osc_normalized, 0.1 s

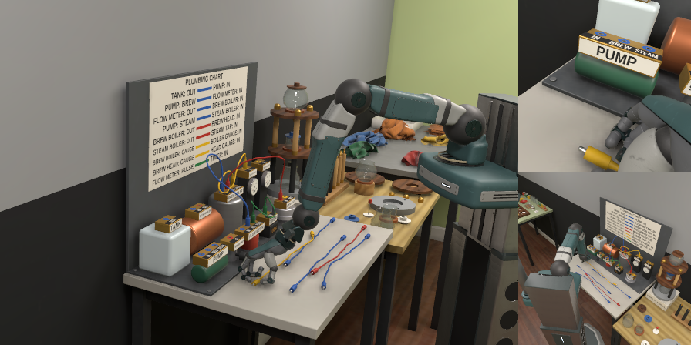R 635 -3 -2, 21 42 -88, 77 -63 -12, 15, tips 17 26 107, 17 69 106, 7 43 73. Base. Camera 1060 1523 777, -25 -93 -27, -97 24 6

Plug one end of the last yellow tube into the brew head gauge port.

[0.001, 0.000, 0.038, 0.000, 0.000, 0.000, 0.66, 0.000, 0.000, 0.000, -0.005, -0.002, 0.006, 0.000, -0.002, 0.010, 0.000, 0.000, 0.000]
